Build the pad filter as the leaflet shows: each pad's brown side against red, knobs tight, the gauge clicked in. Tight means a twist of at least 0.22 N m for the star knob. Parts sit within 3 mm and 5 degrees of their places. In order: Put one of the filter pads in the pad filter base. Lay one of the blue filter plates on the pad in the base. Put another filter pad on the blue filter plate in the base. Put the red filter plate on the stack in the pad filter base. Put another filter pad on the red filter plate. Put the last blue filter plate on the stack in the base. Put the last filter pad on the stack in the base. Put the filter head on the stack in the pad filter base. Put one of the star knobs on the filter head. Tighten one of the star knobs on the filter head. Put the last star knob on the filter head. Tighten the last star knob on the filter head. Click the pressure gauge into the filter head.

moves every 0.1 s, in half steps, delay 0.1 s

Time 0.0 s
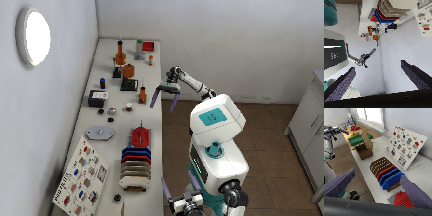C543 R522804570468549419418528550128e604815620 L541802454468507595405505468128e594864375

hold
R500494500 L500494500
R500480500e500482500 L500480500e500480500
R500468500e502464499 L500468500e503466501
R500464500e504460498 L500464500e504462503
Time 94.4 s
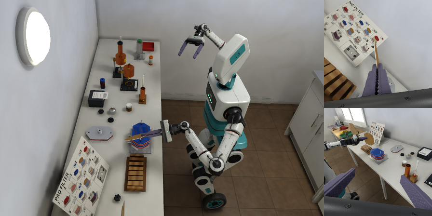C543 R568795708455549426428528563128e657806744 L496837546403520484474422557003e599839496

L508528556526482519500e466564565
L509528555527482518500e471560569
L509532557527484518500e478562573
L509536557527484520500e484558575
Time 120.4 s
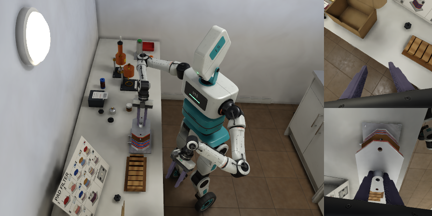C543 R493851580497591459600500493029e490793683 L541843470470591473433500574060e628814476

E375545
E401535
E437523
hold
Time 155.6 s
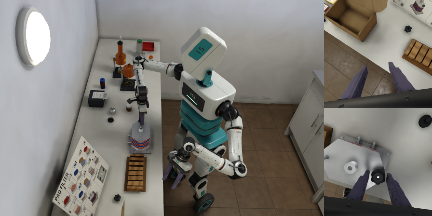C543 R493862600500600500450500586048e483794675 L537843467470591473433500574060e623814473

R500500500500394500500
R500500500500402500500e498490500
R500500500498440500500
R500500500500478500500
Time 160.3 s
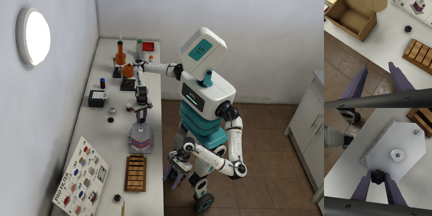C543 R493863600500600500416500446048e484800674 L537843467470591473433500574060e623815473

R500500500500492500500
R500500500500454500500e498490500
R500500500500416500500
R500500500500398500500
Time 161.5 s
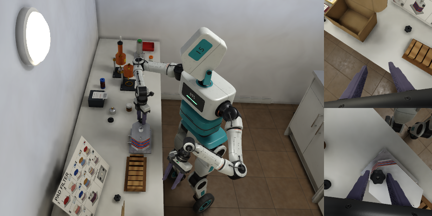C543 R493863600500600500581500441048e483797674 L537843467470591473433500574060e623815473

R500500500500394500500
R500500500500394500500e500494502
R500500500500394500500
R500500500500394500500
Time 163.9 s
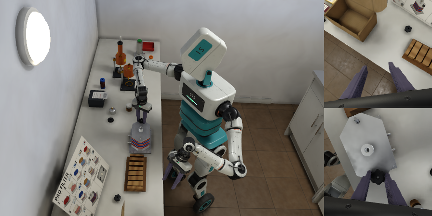C543 R493863600500600500411501545037e483794675 L537843467470591473433500574060e623815473

R502500500500506500490
R500500500500542500490
R500500500500580500500
R500500500500598500500
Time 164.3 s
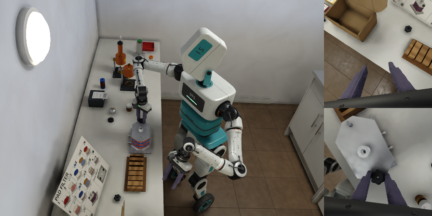C543 R493863600500600499429501571037e483794675 L537843467470591473433500574060e623815473

R500500500500602500500e500496496
R502500500500602500500
R500500500500600500500
R500500500500600500500
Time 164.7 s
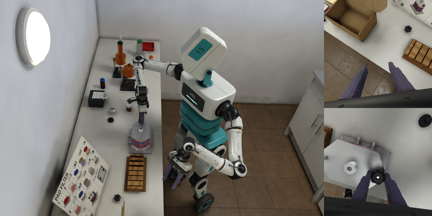C543 R493863600500600499507501600037e483794675 L537843467470591473433500574060e623814473

R500500500500602500500
R500500500500602500500
R500500500500600500500
R500500500500600500500e500502496
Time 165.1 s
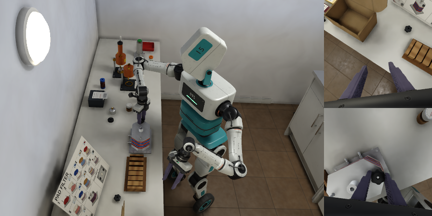C543 R493863600499600499568501574037e483796675 L537843467470591473433500574060e623814473

R500500500500602500500
R500500500500602500500
R500500500500602498500e498498496
R500500500500602498500
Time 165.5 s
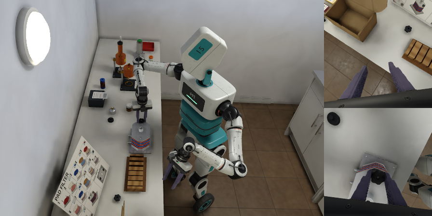C543 R493863600499600500600501496037e483796675 L537843467470591473433500574060e624814473

R500500500500600500500
R500500500500600500500
R500500500500602500500
R500500500500602500500
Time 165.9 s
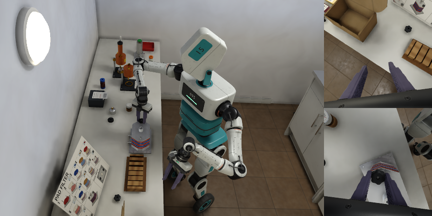C543 R493863600499600500569501428037e483797674 L537843467470591473433500574060e623815473

R500500500500602500500
R500500500500602500500e500500500
R500500500500600500500
R500500500500600500500
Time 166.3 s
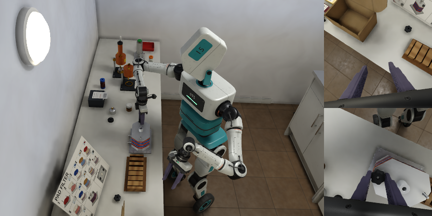C543 R493863600500600501510501400037e483798674 L537843467470591473433500574060e623815473

R500500500500600500500
R500500500500586500500
R500500500500570500500
R500500500500562500500
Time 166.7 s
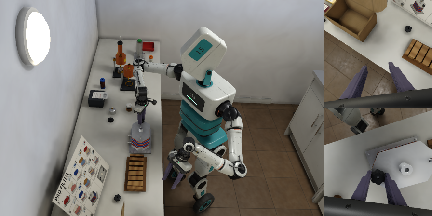C543 R493863600500600500445501417037e484799674 L537843467470591473433500574060e623815473

R500500500500558500500e500496500
R500500500500540500500
hold
hold
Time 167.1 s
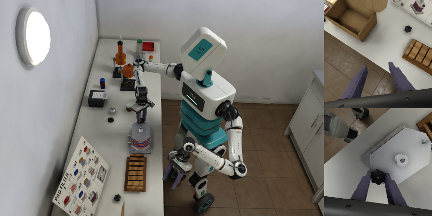C543 R493863600500600500429500429037e484799674 L537843467470591473433500574060e624814473

R500500500500506500519
hold
hold
hold
hold
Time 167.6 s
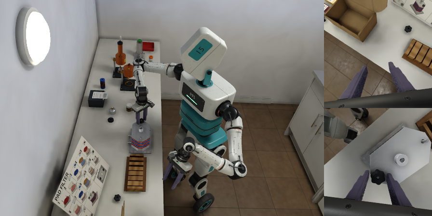C543 R493863600500600500428500431056e484799674 L537843467470591473433500574060e624814473

hold
R500496500
R500476500
R498452500
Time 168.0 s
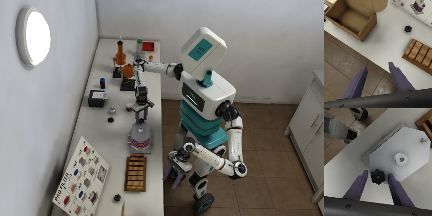C543 R493861600500600500428500431056e484798674 L537843467470591473433500574060e624814473

R480434495496504504500
R461428490492510508504
R433442484487516513500
R411462481485520519500
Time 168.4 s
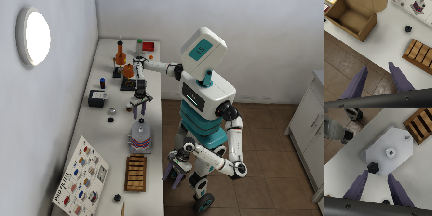C543 R482846597492599493422490438056e483793676 L537843467470591473433500574060e624814473

R401482478483522523500
R401492478483522523500
R403498480485522523500e504500508
R407498480485522523500e502500504
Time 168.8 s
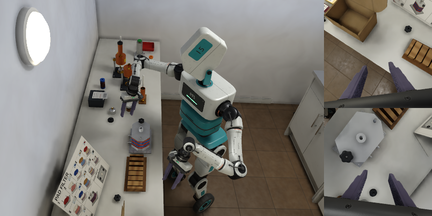C543 R463844593476596485417472452060e484793677 L537843467470591473433500574060e624814473

R425498483489518521500e500504502
R447496489493512516500e498502498
R472498492496506508500
hold
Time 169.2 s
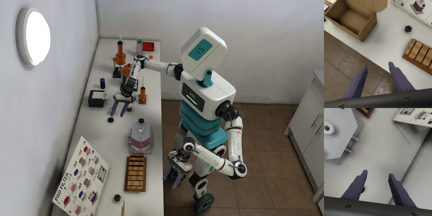C543 R450843591465592482416460463060e484793677 L537843467470591473433500574060e623815473

R500500500
hold
B500500499
B500500493
B501500481
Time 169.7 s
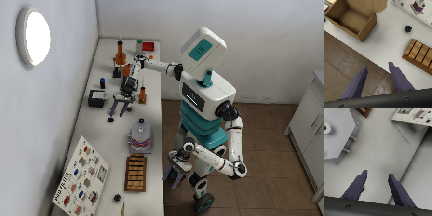C543 R450843592464592482416460464060e485793678 L536843467470591473433500575060e622815473

R500500502 L498500502 B502500467
B503500454
B503500443
R500500502 B503500435
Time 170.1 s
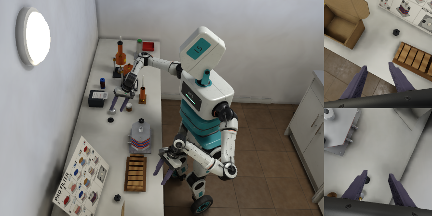C543 R449843615462592488411460477060e495793692 L514843478466591478446500584060e604815471

L498500502 B503500430
B504500427
B504499427
B504499431
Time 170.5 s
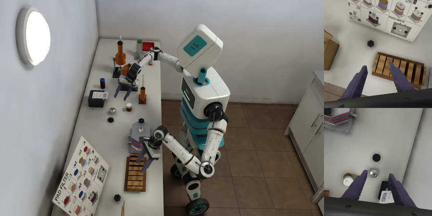C543 R454843647460591496409460497060e516793712 L487843500462591486466500594060e573815472

B503500437
B502500444
L501500497 B502500454
B502500467
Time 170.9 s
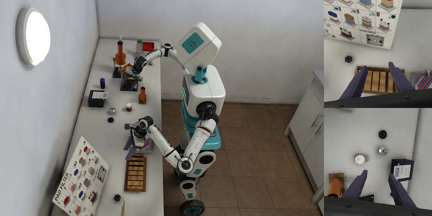C543 R463843669460591503409460512060e535793724 L471843518460591492481500598060e550815478

R499500498 L501500497 B501500481
hold
R501500497 L503500496
R499500498 L502500499
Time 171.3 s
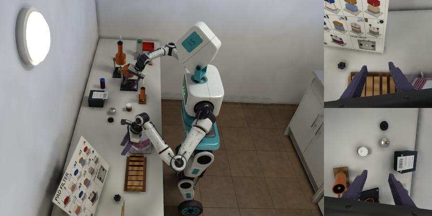C543 R464843671460591504410460514060e539793726 L470843520460591493483500599060e546815479

hold
hold
hold
hold
L499512482500502496500
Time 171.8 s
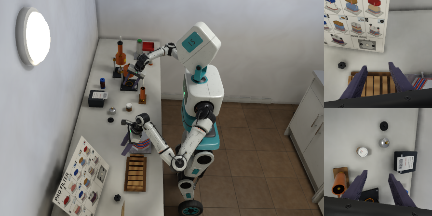C543 R464843671460592504410460514060e539793726 L470844520460591493484500599060e546815479

L497524463502504492500
L496536443502504487500
L494546428502506483500
L495550421502508483500
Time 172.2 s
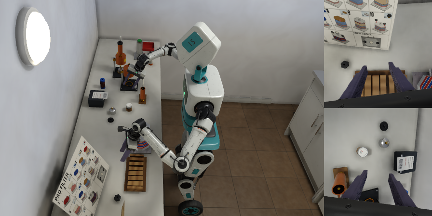C543 R464843671460592504410460514060e539793726 L469852507470595496488500599060e551814476

L496550420502508483500
L496550420501506481500
L494548419501506481500
L493548422501508481500
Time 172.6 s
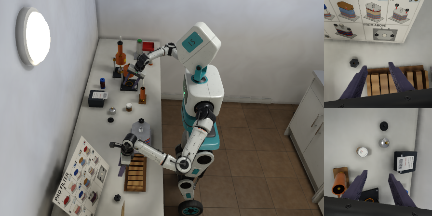C543 R464843671460592504410460514060e539793726 L468862491482598499492499600060e551813476

L495550421499508482500
L496548422498506485500
L493544426498506485500
L495534441499506487500
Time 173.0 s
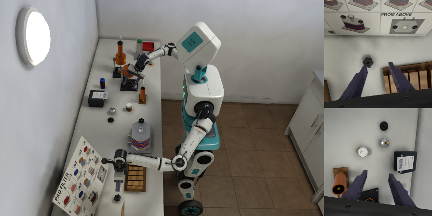C543 R464843671460591504410460514060e539793726 L467873474496600501498499600060e544813480

L495524459498504492500
L497512479
L499502494497500499500
hold
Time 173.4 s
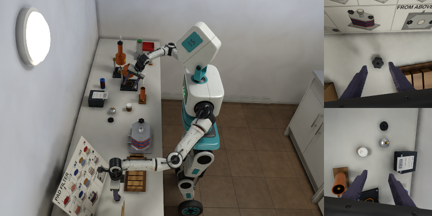C543 R464843671460592504410460514060e539793726 L466876468500600500500500600060e540812482

hold
L500518500
L500536500
L501546502
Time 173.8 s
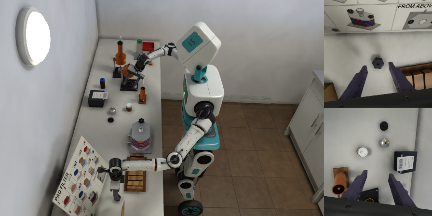C543 R464843671460592504410460514060e539793726 L466881468500600500500500600060e540813483

L501548502
L500544500
L500536500
L500520500
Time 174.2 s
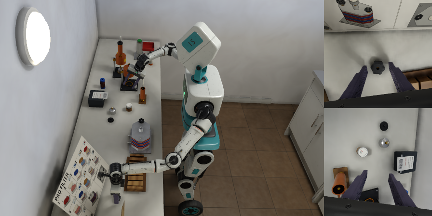C543 R464843671460592504410460514060e539793726 L467889469500600500500500600060e540816485

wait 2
L500498500500500500460
L500500500500500500460
L500500500500500500460
hold
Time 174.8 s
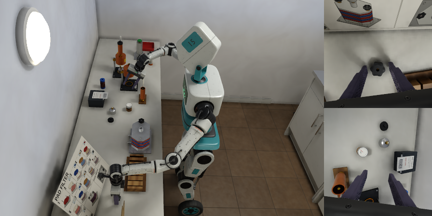C543 R464843671460592504410460514060e539793726 L466890469500600500500500600050e540816485

L500500500500500500460
L500500500500500500490
L500500500500500500490
L500500500500500500490
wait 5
L500474500
L500446504498498501500
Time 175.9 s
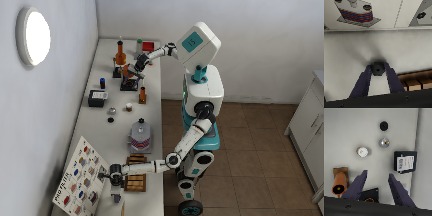C543 R464843671460592504410460514060e539793726 L467889469500600500500500600037e540816484

L504426519495494507500
L507418537494490515500e548486459
L511416553493486520500e553484459
L514418566494484522500
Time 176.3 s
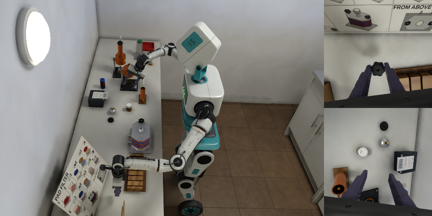C543 R464843671460592504409460514060e539793726 L468870476490599494492505600037e549813477

L514426575496482525500
L516436583498480526500
L517448591503478526500
L520458597506476524500
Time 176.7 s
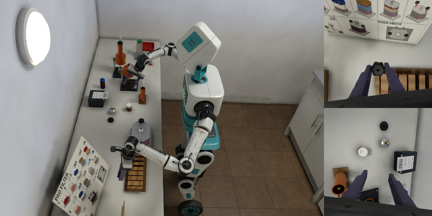C543 R464843671460592504409460514060e539793726 L471857491473596489479506598037e557812472

L523472602511476519500
L523484606514476513500
L525494607518476504500
L528500608520478498500e456528536
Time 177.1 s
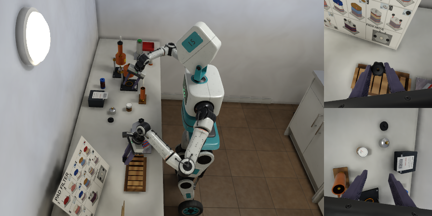C543 R464843671460592504409460514060e539793726 L476851516463593491459492591037e553817476

L530506607519476489500e446510535
L532508606520476482500e438494537
L533506601517478477500e434478537
L534504593514478472500e433470540
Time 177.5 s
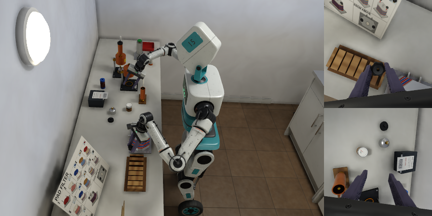C543 R464843671460592504410460514060e539793726 L483853540475597498442487581037e540817484

L532498585508478470500e431468545
L528494578504480470500e436468549
L522492561502484476500e452472541
L516494541502490483500e469474526
